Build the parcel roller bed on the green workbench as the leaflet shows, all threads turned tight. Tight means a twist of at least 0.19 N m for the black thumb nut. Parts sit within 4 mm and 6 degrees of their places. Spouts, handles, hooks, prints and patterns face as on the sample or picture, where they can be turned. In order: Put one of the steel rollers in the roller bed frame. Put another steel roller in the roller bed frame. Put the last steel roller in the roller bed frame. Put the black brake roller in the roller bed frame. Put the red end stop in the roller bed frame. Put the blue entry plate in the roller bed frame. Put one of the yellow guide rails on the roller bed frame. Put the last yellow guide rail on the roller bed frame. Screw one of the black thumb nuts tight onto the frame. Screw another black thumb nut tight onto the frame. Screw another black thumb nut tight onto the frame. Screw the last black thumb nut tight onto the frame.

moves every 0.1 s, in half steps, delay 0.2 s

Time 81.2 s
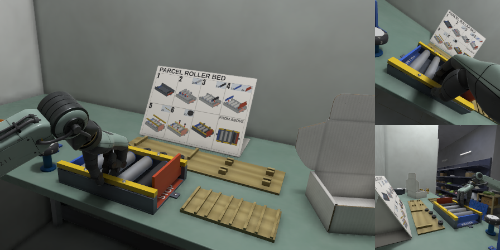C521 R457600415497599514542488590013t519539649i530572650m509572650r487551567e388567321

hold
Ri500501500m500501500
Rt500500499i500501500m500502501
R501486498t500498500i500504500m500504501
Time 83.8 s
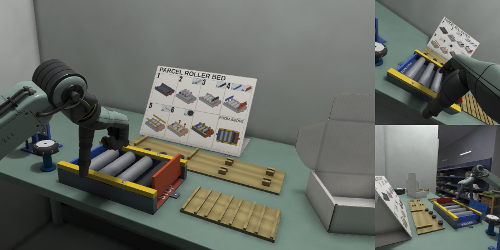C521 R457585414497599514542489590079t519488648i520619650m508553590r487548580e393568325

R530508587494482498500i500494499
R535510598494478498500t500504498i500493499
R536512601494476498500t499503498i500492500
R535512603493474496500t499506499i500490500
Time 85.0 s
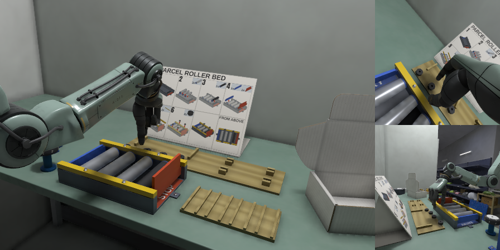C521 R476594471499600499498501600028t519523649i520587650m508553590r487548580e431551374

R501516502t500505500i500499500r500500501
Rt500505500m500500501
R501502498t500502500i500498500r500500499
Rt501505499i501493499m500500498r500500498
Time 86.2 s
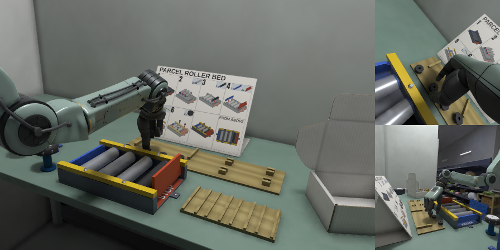C521 R477607474500600500497500600023t520527648i520585650m508553590r487548580e431551375

hold
Rt500501500i500499500
Rt500505500i500496500
Ri500496500
Ri500496500
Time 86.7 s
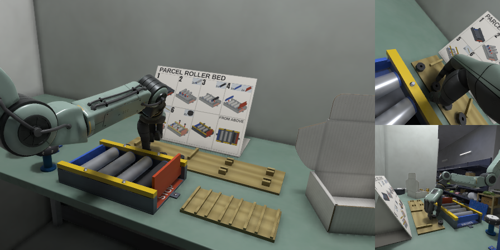C521 R477608474500600500497500600022t520527648i520585650m508553589r487548580e431551375

Rt500503500i501495500
Rt500503500
Rt499504500i500495500
Rt500504500i500495500
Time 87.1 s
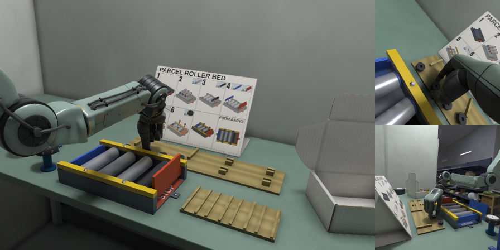C521 R477608474500600500497500600014t520532649i521579650m508552589r487548580e431551375

Rt500503499i500496499r500500499
Rt501508498i501492498m500500497r500500497
R500496500t502512496i502489496m500500496r500500496
R501474498m500500496r500500496
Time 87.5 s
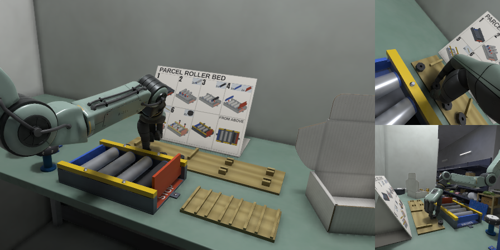C521 R477608474500600500497500600011t519534649i521577650m508553589r487548579e431551375

R500450494t501513497i502488497m500500496r500500497
R496432472500496500500m500500496r500500497
R494428446500490500500m500500496r500500497
R491448420500488500500m500500496r500501497
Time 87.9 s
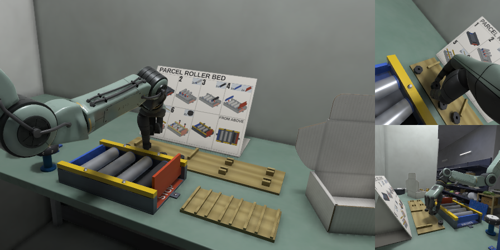C521 R476598471500600500496500600010t520535648i521577650m508553583r487549574e431552373

R489472400498486501500m500500496r500501497
R487486391498486501500
R487490391498486501500i502487496m500501497r500501497
R487492391498486501500
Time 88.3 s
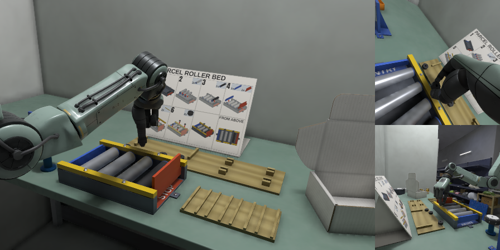C521 R475590451501600501486499599010t519535648i521577650m508553578r487550570e427558361

R487492393498486501500
R487492393497486503500t502512497r500502499
R489492394497486503500
R489498405498488501500
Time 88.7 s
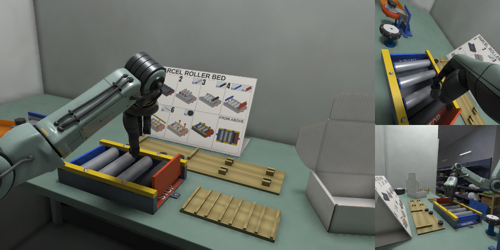C521 R472588428501600501476499597011t519535648i521576650m508554576r487551568e422563349

R490506422498492501500
R493518448
R498526472498498501500
R499520489
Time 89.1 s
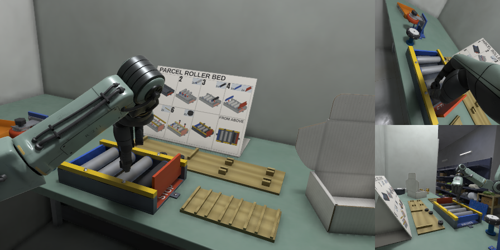C521 R470589411500600501471499596011t520535648i521576650m508554576r487552567e417565341

hold
hold
hold
R501506498
R501512498
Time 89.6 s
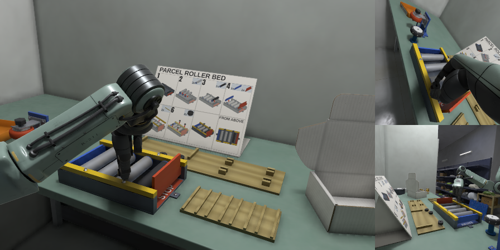C521 R470591409500600500470500595011t520535648i521576650m508554576r487552567e416566341

R500512500
R500508500
R500506500
R500506500500502500500
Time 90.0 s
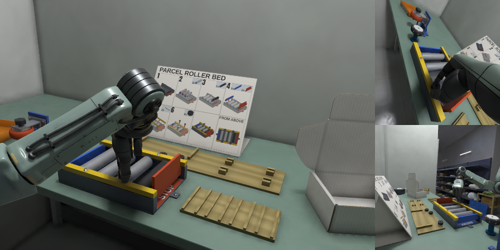C521 R470593409500600500470500595011t520535648i521576650m508554576r487552567e415566340

R500504500500514500500
R500500500500528500500
R500500500500534500500
R500502500501534498500
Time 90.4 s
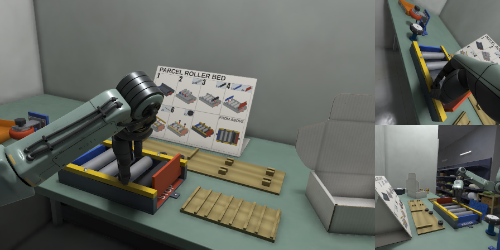C521 R470594409500600500477500597011t520535648i521576650m508554576r487552567e413566339

R500502500501534498500
R500500500500534500500
R500500500500534500500
R500502500500534500500
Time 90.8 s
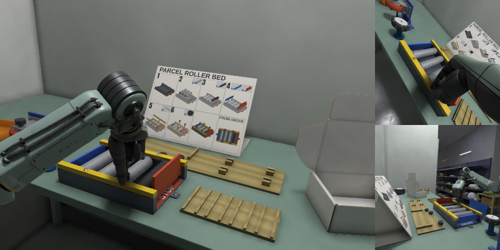C521 R470594409500600500503500600011t520535648i521576650m508554576r487552567e406567335

R500502500501534498500
R500500500501534498500
R500500500500534500500
R500502500500532500500
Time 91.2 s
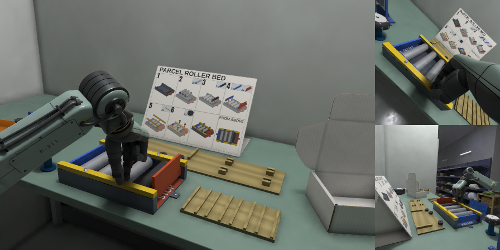C521 R470594409500600500529500596011t520535648i521576650m508554576r487552567e400568332

R500500500500520500500
R500500500
hold
hold
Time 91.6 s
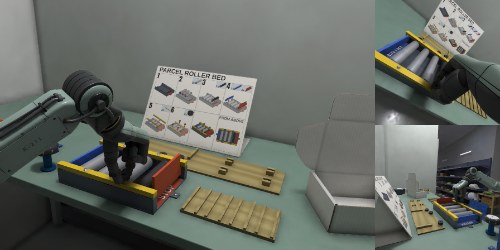C521 R470594409500600500546500589011t520535648i521576650m508554576r487552567e398568330

Rt502510498i501491498
Rt501503499i500497499
Rt500499500i500501500
R501502496
R504498480500498500500t500499500
R507496462500494500500t500499500i500501500
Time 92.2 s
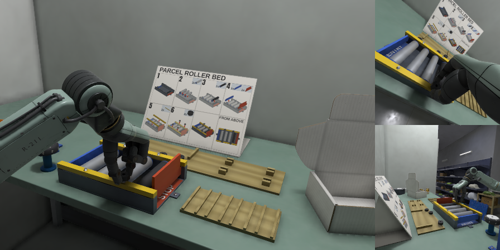C521 R470594409500600500546500589013t520533648i521577650m508554576r487552567e398568330

R507498458500492500500t500497500i500500499
R500500460500494500500t500494500i500499498m500499504r500498503
R487500467498494499500t500495500i500497498m500499508r500497507
R477500474498492499500i500496499m500498509r500497508
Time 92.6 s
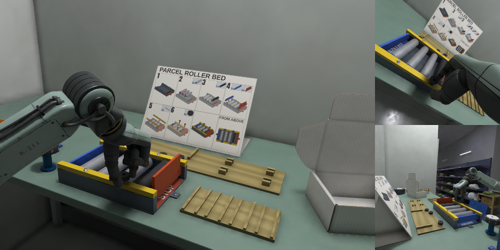C521 R472594402500600501543499590020t520531648i520587651m508554576r487552567e396568329

R469500486499492502500m500500507r500499507
R467500498499492502500m500500503r500499505
R467500513499490502500m500500503
R472502523500490500500m500500503r500500502
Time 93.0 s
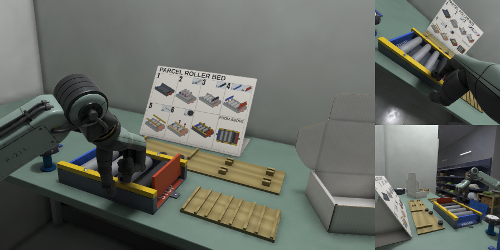C521 R468594397500600500539500592020t519527648i520582649m508552586r487549577e392568326

R485502529500492500500i499505501
R499502531499492502500i499506501
R513502531499492502500i499508501
R523500528500494500500i498509501
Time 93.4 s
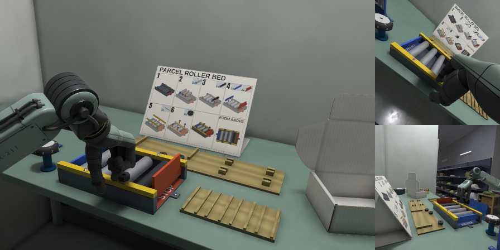C521 R463594402500600500533500594019t519527648i521579649m508552589r487549579e393568326

R532500518501494498500i498510501
R540500506501494498500i497510501
R536500492500494500500i498504501
R531498482500494500500i499501500
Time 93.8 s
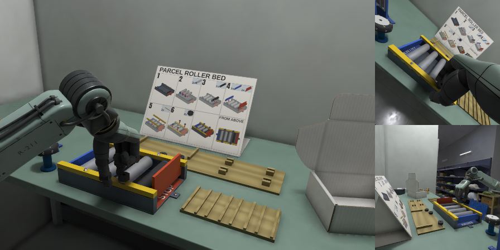C521 R467594407500600500527500596024t519527648i520588650m508552589r487549579e399568331

R518500476500494500500i500496500
R507500471500494500500i501495499
R497500470500492500500i501494499
R487500473500492500500i501493499
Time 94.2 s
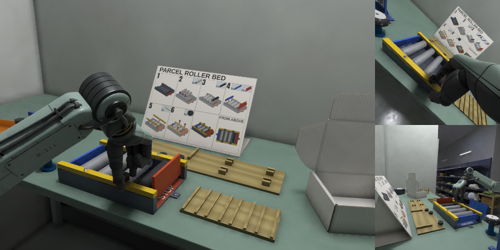C521 R473594403500600500523500597025t519527648i519591650m508552589r487549579e402568332

R475500480500492500500i501491499
R464500489499492502500
R459500504499490502500i501495500
R468500517498492499500
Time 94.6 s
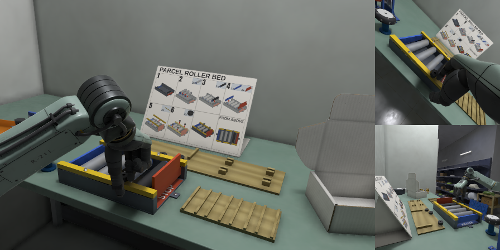C521 R471594397500600501519499598021t519527648i520583649m508552589r487549579e398568330

R480502525498492499500i500502501
R493502529499492502500i499504501
R505502531499492502500i499506501
R514500529500494500500i498509501
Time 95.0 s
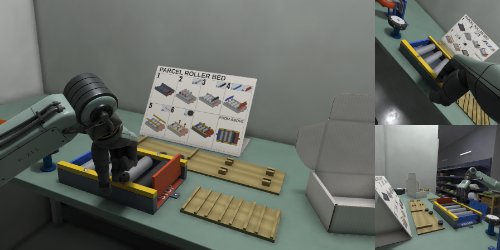C521 R465594401501600500513500599018t519527648i521578649m508552589r487549579e398568330

R526500525502494499500i498511502
R539500516502494499500i497512502
R544500501500494500500i497507501
R535500488500494500500
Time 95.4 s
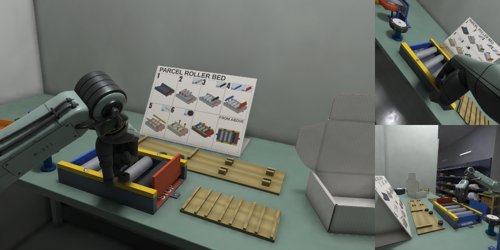C521 R467594406500600500506500600022t520527648i520586650m508552589r487549579e404568334

R523500478500494500500i499499499
R513498472500494500500i500496499
R502500471500494500500i501494499
R494500471500494500500i501492499
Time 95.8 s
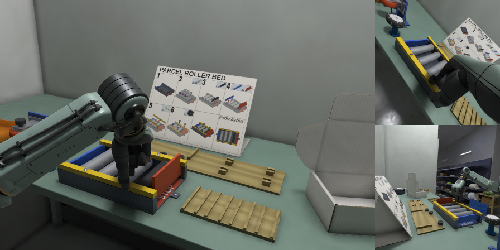C521 R474594403500600500502500600025t519527648i519591651m508552589r487549579e408567335

R480500475500492500500i501491499
R470500480498492501500i501490499
R471500491498494501500i501494499
hold
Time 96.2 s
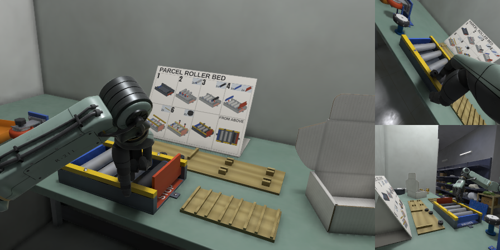C521 R474594398501600501498499600021t519527648i520584650m508552589r487549579e406568333

Ri500502500
Ri499504501
R500502500i499505501
R488502505i499506501
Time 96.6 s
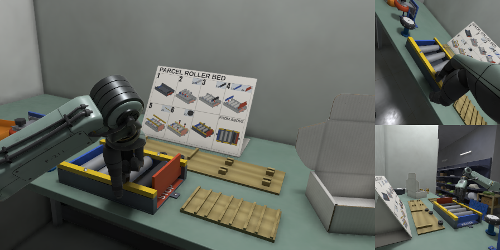C521 R471594397500600500496500600020t519527648i521580649m508552589r487549579e405568333

R476504511i499506501
R475504520i499507501
R481504528i498509501
R494504534i498512501
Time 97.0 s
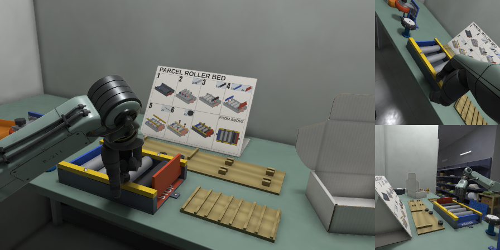C521 R468594398500600500496500600019t520527648i520579649m508552589r487549579e403568332

R505502533i498514502
R510502522i497515502
Ri497514502
hold
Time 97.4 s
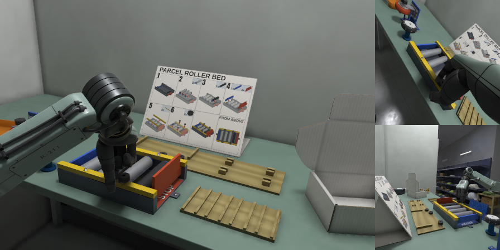C521 R466594404500600499495501600021t520527648i521582650m508552590r487549579e404568333

hold
R491500510500510500500
R481498515500518500500i500495499
R494498519500522500500i501492499
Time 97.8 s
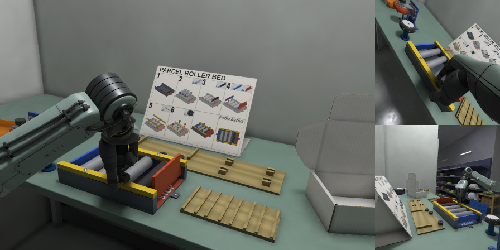C521 R467594404500600500497500600026t520527648i518594651m508552590r487549579e403568333

R514500523500522500500i501492499
R530504518502522499500
R534506506502520499500
R521504500500512500500
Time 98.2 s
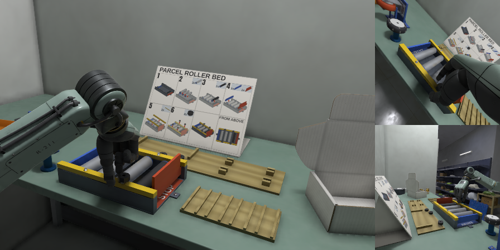C521 R467594409500600500513500599023t520527648i519587650m508552589r487549579e402568333

hold
hold
hold
Ri500498500
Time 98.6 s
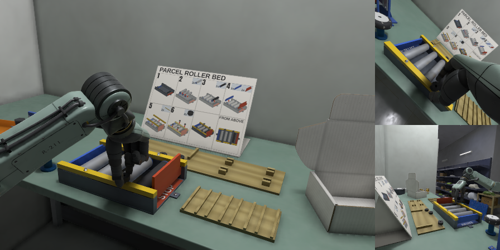C521 R470595409500600500520500598023t520527648i519586650m508552589r487549579e403568333

Rt500503500i501495500
R501500498500502500500
Rt500504500i501495500
R500500500500502500500t500504500i500495500
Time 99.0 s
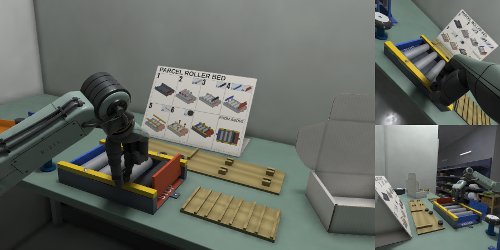C521 R470595409500600500520500598020t520528648i520583650m508552589r487549579e403568333

R500500500500504500500i500495500
R500500500500520500500t500503500i500495500
R500500500500538500500t500504500i500499500
R500500500500546500500t500506499i501493498
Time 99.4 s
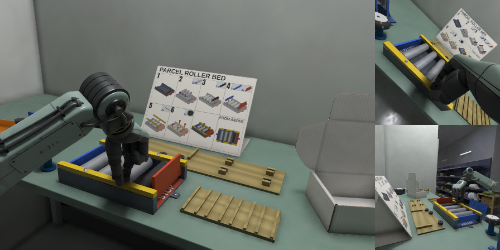C521 R470595409500600500524500597013t520532649i521577650m508552589r487549579e401568332

R500500500501546498500t503521494i504478493m500500497r500500497
R500500500501546498500t506535487i506465485m500499496r500500496
R500500500500546500500t508539484i507462482m500500496
R500500500500546500500t509540483i506461481m500500496r500500497
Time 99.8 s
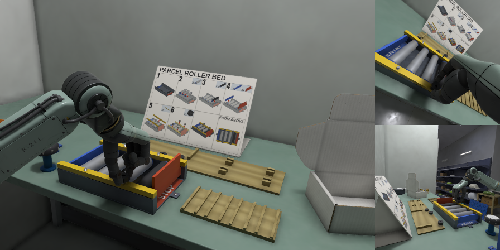C521 R470595409500600500555500583010t517534648i522575650m508552588r487549578e396568329

R501500498498544499500t511540483m500500496r500500497
R501500498498534499500m500500496r500500497
R501500498500522500500m500500496r500501497
R501500498500516500500
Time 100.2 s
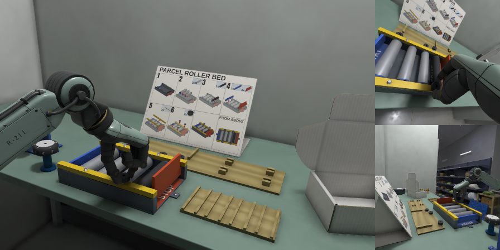C521 R470595409500600500579500561009t514535648i522574650m508552582r487549573e396568327

R501500498500516500500t514540483m500500496r500501497
R501500498500516500500
R501500498500516500500t515540483m500501498r500501497
R501500498498518499500
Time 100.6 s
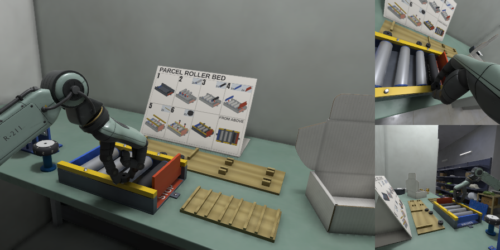C521 R470595409500600501586500551009t513535648i522574650m508552578r487550570e396568327

R501500498498518499500t516540483i506462482m500502499r500502499
R501500498500516500500
R501500498500516500500
R501500498499518502500t517540483
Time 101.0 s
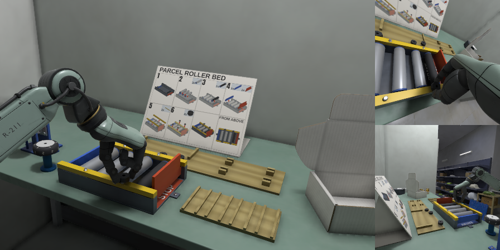C521 R470595409501600500591499540010t513535648i523574650m508554576r487552568e396568328

R501500498499518502500
R501500498498518499500t518540483i506462482
R501500498498518499500
R501500498500516500500t519541482
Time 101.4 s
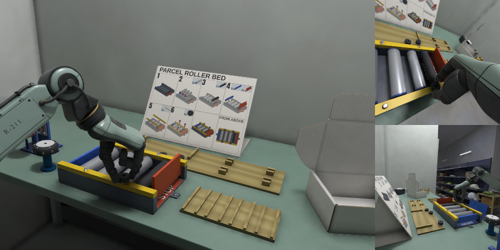C521 R470595409500600500596500530010t514535648i523574650m508554576r487552568e397568329

R501500498500516500500
R501500498500518500500
R501500498499518502500
Rt521541482i507463483
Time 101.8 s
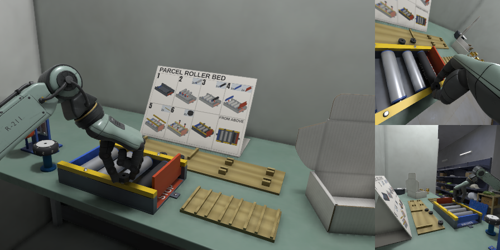C521 R470595409501600500598499519010t514535648i522575650m508554576r487552568e398568331

R499500498500506500500
hold
hold
R500500500500500500500
